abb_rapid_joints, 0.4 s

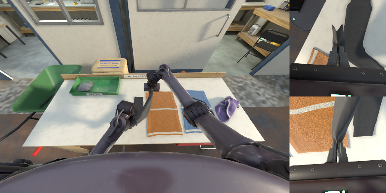R joints 49 2 -33 53 -80 -69 106, 597 -50 953, 17 -1 -99, 3 100 0, 4. L joints -6 11 -34 119 19 -108 -42, 350 90 952, 0 0 -100, 85 52 0, 4. Torso joints 869. Base. Head 0 54. Camera 129 0 1570, 58 0 -81, 0 -100 0
T_ROB_R: MoveAbsJ [48.6,2.3,-33.1,52.9,-79.6,-68.5,106.1], vmax, fine, tool0;
T_ROB_R: g_MoveTo 3.7;
T_ROB_L: MoveAbsJ [-6.3,11.5,-33.6,119.0,18.8,-108.3,-41.7], vmax, fine, tool0;
T_ROB_L: g_MoveTo 3.8;
Set_torso [869.0];
Set_base [0.0,0.0,0.0];
Set_head [-0.1,54.3];

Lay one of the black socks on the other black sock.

T_ROB_R: MoveAbsJ [43.5,0.4,-26.8,56.3,-72.9,-75.6,96.8], vmax, fine, tool0;
T_ROB_R: g_MoveTo 4.1;
T_ROB_L: MoveAbsJ [-6.8,11.3,-32.7,118.4,18.8,-107.5,-42.6], vmax, fine, tool0;
T_ROB_L: g_MoveTo 4.9;
